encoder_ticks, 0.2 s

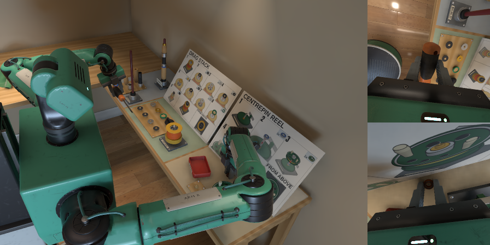R joints 95 10 -109 78 -82 73 -117, 637 13 13, 1 0 -100, 5 -100 0, 21. L joints 100 116 -84 137 -92 93 119, 305 525 159, 22 9 -97, 96 14 23, 33. Torso joints 522. Base. Camera 85 -654 949, 34 70 -63, 92 -39 6
3124,2166,806,2932,1117,2877,715,21,3182,3370,1089,3606,1003,3103,3399,33,522,0,0,2048

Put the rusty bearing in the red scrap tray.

3128,2166,808,2932,1119,2880,713,0,3182,3370,1089,3606,1004,3103,3399,24,522,0,0,2048
